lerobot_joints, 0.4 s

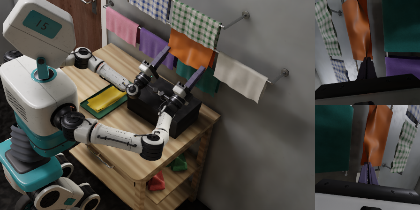R joints 91 60 -111 99 -59 -59 53, 676 -315 329, 86 9 50, -50 -5 87, 3. L joints 81 -13 -99 62 -36 -89 13, 654 -106 326, 86 9 51, 51 5 -86, 3. Torso joints 279. Base. Camera -470 -1209 1480, 50 51 -70, 75 -65 7
{"right_j1.pos": 91.4, "right_j2.pos": 60.1, "right_j3.pos": -110.5, "right_j4.pos": 98.9, "right_j5.pos": -58.7, "right_j6.pos": -58.5, "right_j7.pos": 52.6, "right_grip.pos": 2, "left_j1.pos": 80.8, "left_j2.pos": -13.3, "left_j3.pos": -99.4, "left_j4.pos": 61.7, "left_j5.pos": -35.9, "left_j6.pos": -88.9, "left_j7.pos": 13.5, "left_grip.pos": 2, "t1.pos": 278.7, "forward.pos": 0.0, "left.pos": 0.0, "turn_left.pos": 0.0}

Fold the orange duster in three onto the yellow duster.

{"right_j1.pos": 92.1, "right_j2.pos": 59.9, "right_j3.pos": -111.7, "right_j4.pos": 98.8, "right_j5.pos": -58.6, "right_j6.pos": -59.1, "right_j7.pos": 52.9, "right_grip.pos": 4, "left_j1.pos": 90.3, "left_j2.pos": -15.8, "left_j3.pos": -112.7, "left_j4.pos": 62.4, "left_j5.pos": -18.7, "left_j6.pos": -93.6, "left_j7.pos": 21.2, "left_grip.pos": 0, "t1.pos": 280.5, "forward.pos": 0.0, "left.pos": 0.0, "turn_left.pos": 0.0}
